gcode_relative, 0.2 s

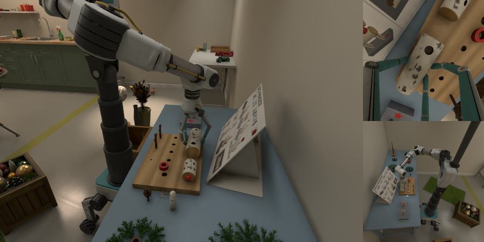R 471 -124 32, 0 0 -100, -99 -17 0, 51, tips 0 -48 199, 16 17 196, -17 17 196. Base. Camera 649 -829 511, -26 85 -46, 95 30 1

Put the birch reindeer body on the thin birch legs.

G91 G1 X0.4 Y-0.4 Z1.1 A0.0 B0.0 C0.0 S35.6
M100 (thumb) 0.0 3.1 -0.4
M100 (index) -5.3 -0.9 -1.4
M100 (middle) 6.0 -1.1 -1.1
